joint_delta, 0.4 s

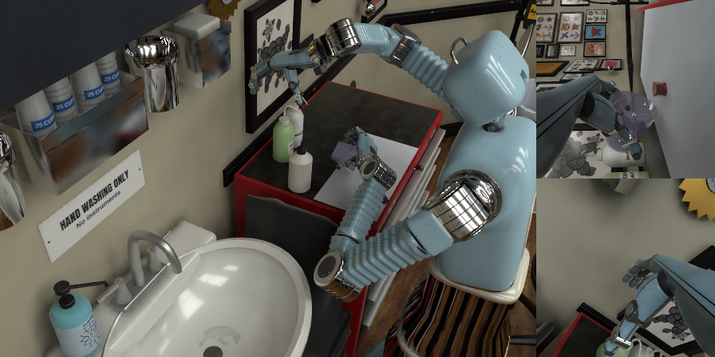R joints 105 48 -54 101 61 -98 70, 598 -14 311, 0 0 -100, 100 0 0, 108, tips 16 23 126, 25 155 127, 7 155 127, -11 156 122, -28 156 103. L joints 45 23 -58 127 2 -57 -13, 443 -178 65, 79 -4 -61, -7 98 -16, 71, tips 16 -44 128, 25 -132 127, 6 -131 127, -11 -127 122, -28 -128 107. Torso joints 308. Camera 40 1053 988, 37 -69 -62, -87 -49 1

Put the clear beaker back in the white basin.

L493498488505466501491485t500493501i499508500m500505500r500501500l500500500
